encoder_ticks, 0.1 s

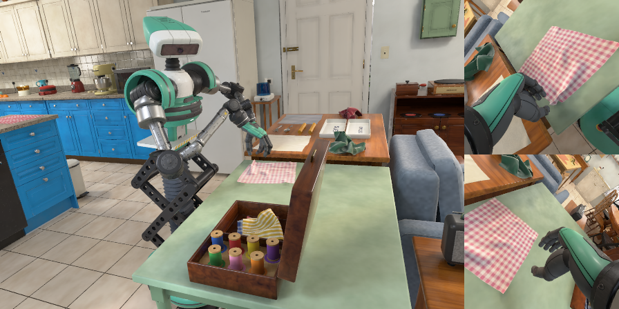R joints 30 26 -39 128 20 -98 37, 420 -60 137, -6 -1 -100, 97 24 -6, 48, tips 15 16 125, 21 78 125, 4 79 125, -13 79 121, -28 81 109. L joints 41 69 -62 139 42 -73 58, 334 161 70, -24 1 -97, -95 20 23, 20, tips 15 -29 125, 21 -64 125, 4 -64 125, -13 -65 122, -27 -67 109. Torso joints 269. Base. Camera 812 -1269 564, -37 87 -32, 93 36 -9
2390,2339,1609,3500,2276,928,2467,48,15,16,125,21,78,125,4,79,125,-13,79,121,-28,81,109,2515,2827,1343,3625,2523,1220,2710,20,15,-29,125,21,-64,125,4,-64,125,-13,-65,122,-27,-67,109,269,0,0,2048

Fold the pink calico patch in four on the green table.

2381,2341,1601,3486,2269,953,2462,48,15,16,124,21,78,125,4,79,125,-13,79,121,-28,80,109,2488,2808,1321,3638,2420,1222,2753,20,15,-29,125,21,-64,125,4,-64,125,-13,-65,122,-27,-67,109,269,0,0,2048
